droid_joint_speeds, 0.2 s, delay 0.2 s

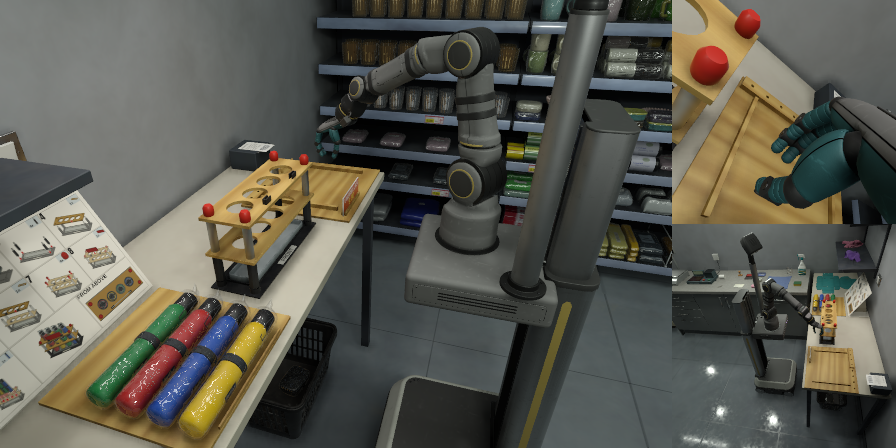R joints 34 4 6 115 19 26 -28, 465 -174 1049, 0 2 -100, 97 -26 0, 25, tips 12 21 105, 18 58 105, 3 58 105. Torso joints 579. Base. Camera 75 965 1524, 27 -82 -51, -95 -30 -2

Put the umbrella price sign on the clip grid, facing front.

[0.69, 0.49, 0.38, -0.02, 0.54, -0.01, -1.23, 0.69, 0.000, 0.000, 0.000, 0.000, 0.000, 0.000, 0.000, 0.000, 0.000, 0.000, 0.000, 0.000, 0.00]
